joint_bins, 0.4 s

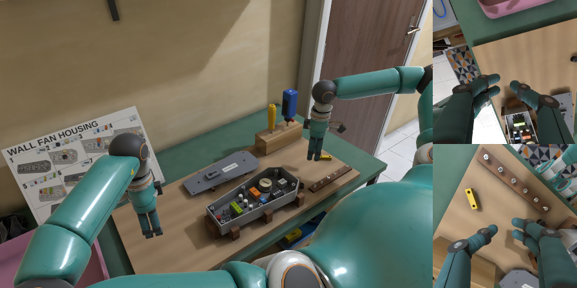R joints 113 87 -80 121 103 -83 -71, 435 -252 95, -2 2 -100, -64 77 3, 23, tips 0 -21 145, 12 19 147, -12 19 146. L joints 147 102 -107 119 -69 90 26, 415 337 175, 0 0 -100, 95 -30 0, 16, tips 0 17 146, 12 -16 147, -12 -15 146. Torso joints 382. Base. Camera -51 397 736, 70 -38 -60, -53 -85 -7

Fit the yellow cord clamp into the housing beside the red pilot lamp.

106 156 127 112 124 136 50 47 128 128 128 128 128 128 128 128 128 128 128 128 128 128 128 128 34 128 128 128 128 128 128 128 128 128 128 128 128 128
